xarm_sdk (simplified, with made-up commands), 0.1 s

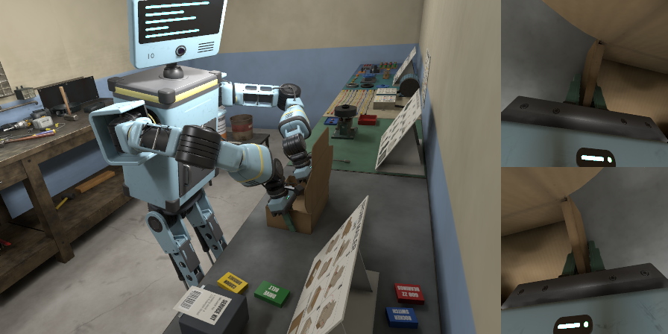R 480 -98 900, 35 1 -94, -2 -100 -1, 17. L 492 130 901, 37 -1 -93, -1 -100 0, 16. Base. Camera 780 -952 1548, -41 81 -42, 90 42 -9
right.set_servo_cartesian([479.6, -97.8, 899.9, -179.2, -20.3, -1.3])
right.set_gripper_position(133)
left.set_servo_cartesian([491.9, 130.4, 900.8, 180.0, -21.5, -0.7])
left.set_gripper_position(123)
base.move(0.0, 0.0, 0.0)

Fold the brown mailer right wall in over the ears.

right.set_servo_cartesian([482.7, -97.8, 896.6, -179.6, -20.8, -1.2])
right.set_gripper_position(110)
left.set_servo_cartesian([494.3, 131.0, 897.3, 180.1, -21.8, -0.7])
base.move(0.1, 0.1, 0.0)
